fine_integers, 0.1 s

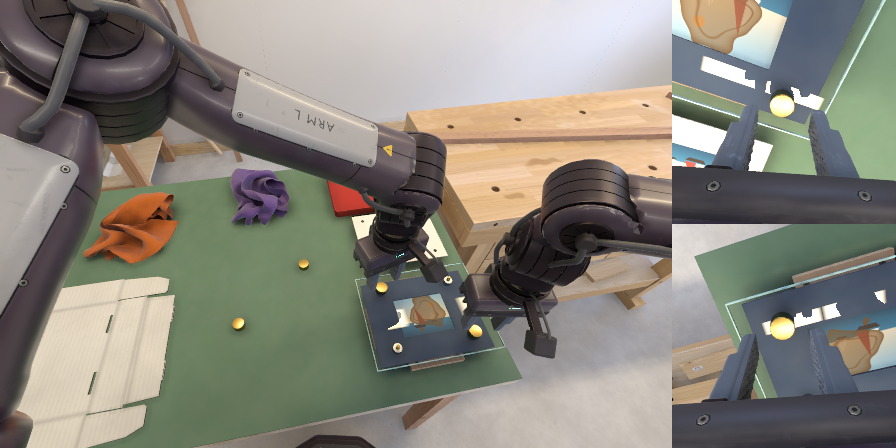R 353 -236 90, 0 0 -100, -2 100 0, 41. L 431 -77 90, 0 1 -100, -47 88 1, 40. Base. Head 2 50. Camera 132 -1 601, 64 3 -77, 4 -100 0
35266,-23635,9028,-307,31371,10,4050,43101,-7666,9035,7545,-30487,-153,3967,0,0,0,362,8721

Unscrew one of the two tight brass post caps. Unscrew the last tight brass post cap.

35183,-23781,9036,-54,31396,36,4050,43138,-7702,9011,7308,-30543,-131,3967,-15,5,4,357,8721
